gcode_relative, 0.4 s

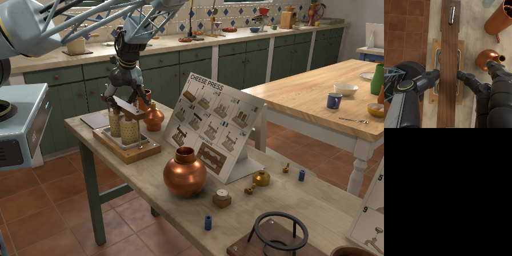R 389 417 182, -16 38 -91, 92 40 1, 34, tips 0 -29 175, 30 95 176, 0 27 178, -30 101 174. Camera 336 -713 580, 26 87 -42, 96 -28 0

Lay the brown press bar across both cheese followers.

G91 G1 X0.2 Y0.6 Z-0.4 A0.0 B0.0 C0.0 S33.7
M100 (thumb) 0.0 -19.5 6.0
M100 (middle) 0.0 28.5 10.3
M100 (ring) 0.0 -5.1 4.2
